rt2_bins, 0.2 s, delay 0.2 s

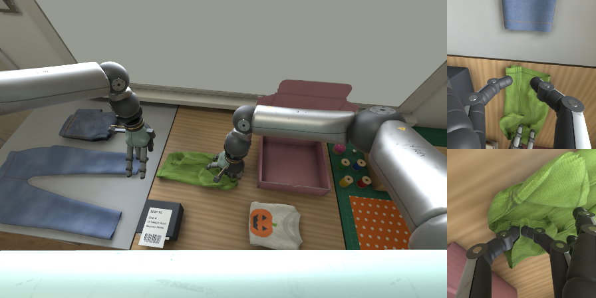R 466 -17 38, 7 10 -99, 52 84 12, 0, tips 0 -11 144, 23 79 145, 0 6 145, -23 78 145. L 514 278 112, -8 2 -100, 99 -15 -8, 25, tips 0 22 145, 23 -103 129, 0 -21 146, -23 -101 130. Base. Head 0 57. Camera 126 1 748, 54 0 -84, 0 -100 0

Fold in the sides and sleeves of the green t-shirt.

0 128 128 128 128 128 128 243 128 120 131 128 136 121 128 140 133 128 136 122 128 128 128 128 128 128 203 128 128 128 128 128 128 128 128 128 128 128 128 128 128 128 128 128
